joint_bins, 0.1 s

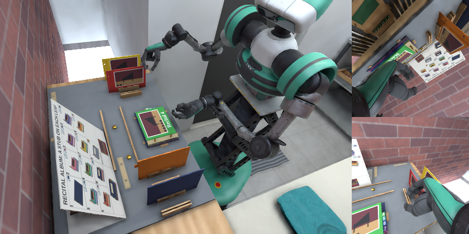R joints 5 34 7 133 26 -86 66, 469 -279 213, 32 40 -86, 78 -63 0, 20, tips 15 29 125, 24 65 125, 6 64 125, -10 40 66, -22 39 60. L joints 30 19 -86 108 -56 -87 -92, 412 -21 153, 86 1 51, -51 -1 86, 26, tips 15 -27 124, 24 -67 126, 6 -67 125, -10 -41 66, -21 -39 60. Torso joints 322. Base. Camera 749 591 868, -32 -59 -74, -92 37 11

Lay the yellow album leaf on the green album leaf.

116 120 137 133 112 132 142 53 128 128 128 128 128 128 128 128 128 128 128 128 128 128 128 128 125 128 124 128 129 129 67 128 128 128 128 128 128 128 128 128 128 128 128 128 128 128 128 128 128 128
